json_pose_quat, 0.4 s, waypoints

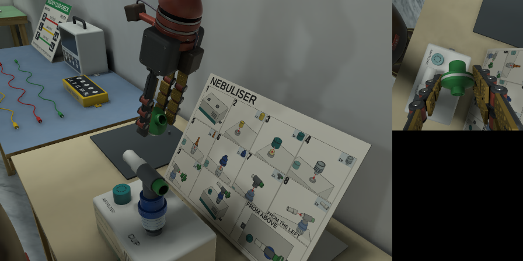R 457 -52 274, -5 33 -94, 93 36 7, 49. Camera 198 -529 550, 52 70 -49, 81 -59 1
{"arm": {"position": [0.457, -0.052, 0.274], "rotation": [0.118, -0.554, -0.815, -0.125], "gripper": 0.049}}

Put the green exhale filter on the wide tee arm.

{"arm": {"position": [0.418, -0.181, 0.278], "rotation": [0.288, -0.650, -0.682, -0.169], "gripper": 0.040}}
